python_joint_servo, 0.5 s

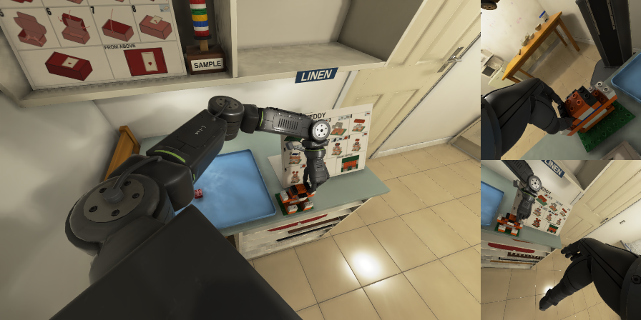R joints 6 98 27 142 101 -72 35, 351 -241 366, 0 0 -100, 92 39 0, 81, tips 13 -10 103, 18 89 104, 3 90 105, -11 90 102, -24 88 86. L joints 83 30 -99 73 126 -74 -93, 504 88 112, 0 0 -100, 60 80 0, 15, tips 12 -20 104, 12 -58 105, 6 -38 52, -8 -36 47, -18 -35 43. Torso joints 703. Base. Head 43 49. Camera 110 52 611, 48 45 -75, 68 -73 0
right.servo_j([0.098, 1.717, 0.479, 2.474, 1.758, -1.253, 0.614])
right.gripper.move(0.081)
right.move_thumb(0.013, -0.010, 0.103)
right.move_index(0.018, 0.089, 0.104)
right.move_middle(0.003, 0.090, 0.105)
right.move_ring(-0.011, 0.090, 0.102)
right.move_little(-0.024, 0.088, 0.086)
left.servo_j([1.441, 0.515, -1.733, 1.279, 2.194, -1.285, -1.615])
left.gripper.move(0.015)
left.move_thumb(0.012, -0.020, 0.104)
left.move_index(0.012, -0.058, 0.105)
left.move_middle(0.006, -0.038, 0.052)
left.move_ring(-0.008, -0.036, 0.047)
left.move_little(-0.018, -0.035, 0.043)
torso.move(0.703)
base.move(0.000, 0.000, 0.000)
head.move(0.749, 0.849)

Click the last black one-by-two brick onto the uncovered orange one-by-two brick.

right.servo_j([0.099, 1.717, 0.479, 2.474, 1.759, -1.254, 0.614])
left.servo_j([1.438, 0.517, -1.730, 1.280, 2.191, -1.286, -1.615])
left.gripper.move(0.000)
left.move_thumb(0.015, -0.050, 0.092)
left.move_index(0.018, -0.027, 0.091)
head.move(0.747, 0.849)
